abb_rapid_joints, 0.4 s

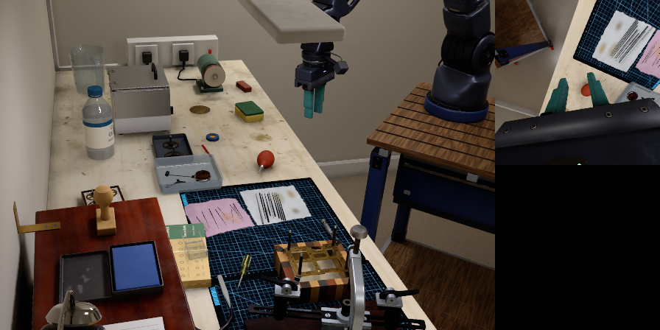R joints -66 25 3 106 3 50 74, 378 544 207, -6 1 -100, 14 99 0, 34. Camera -148 1810 806, 43 -76 -49, -86 -51 4
MoveAbsJ [-65.6,24.5,3.1,106.5,2.8,49.7,74.5], vmax, fine, tool0;
g_MoveTo 33.6;

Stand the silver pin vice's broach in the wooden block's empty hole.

MoveAbsJ [-70.2,32.0,4.1,100.6,12.4,46.1,90.5], vmax, fine, tool0;
g_MoveTo 28.1;
